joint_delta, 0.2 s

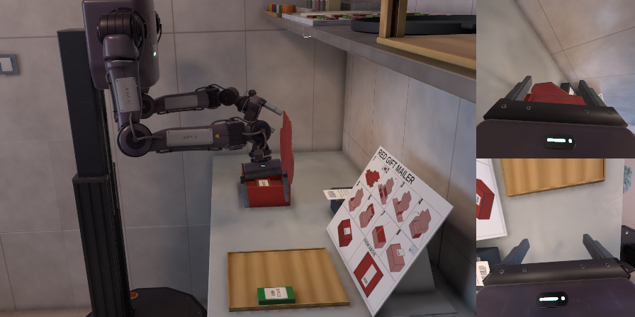R joints 2 18 -15 94 -5 -89 111, 471 -279 102, 11 -29 -95, -99 1 -11, 110. L joints -10 -9 20 106 -41 -33 62, 552 198 222, 84 -31 -44, 22 -55 81, 95. Torso joints 902. Base. Camera 347 -1557 680, 3 94 -33, 100 -4 -3

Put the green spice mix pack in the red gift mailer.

R485498583487479515439500 L500500500500501500500500 B500500500
